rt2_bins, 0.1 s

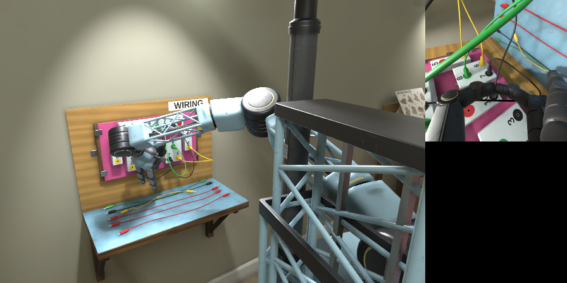R -298 827 925, 51 68 -53, -52 -25 -81, 0, tips 0 -12 157, 30 109 169, 0 6 160, -30 109 169. Base. Camera -418 -308 1342, 28 91 -29, 95 -30 -1

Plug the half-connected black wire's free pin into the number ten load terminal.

0 128 130 128 128 128 128 254 128 128 129 128 129 127 128 128 128 128 129 127 128 128 128
